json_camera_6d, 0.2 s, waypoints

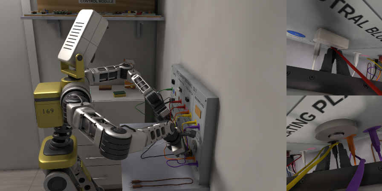R 192 248 1123, 52 58 63, 10 69 -71, 20. L 170 179 1327, 59 81 -4, 9 -11 -99, 11. Base. Camera 685, 1 -95 -32
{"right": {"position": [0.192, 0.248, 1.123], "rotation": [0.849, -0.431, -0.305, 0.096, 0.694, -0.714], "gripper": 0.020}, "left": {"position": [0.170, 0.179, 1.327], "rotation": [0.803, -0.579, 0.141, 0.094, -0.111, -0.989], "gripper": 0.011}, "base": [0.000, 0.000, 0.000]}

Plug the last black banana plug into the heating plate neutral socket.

{"right": {"position": [0.192, 0.249, 1.123], "rotation": [0.849, -0.431, -0.305, 0.096, 0.694, -0.714], "gripper": 0.026}, "left": {"position": [0.169, 0.178, 1.327], "rotation": [0.803, -0.579, 0.141, 0.094, -0.111, -0.989], "gripper": 0.026}, "base": [0.000, 0.000, 0.000]}
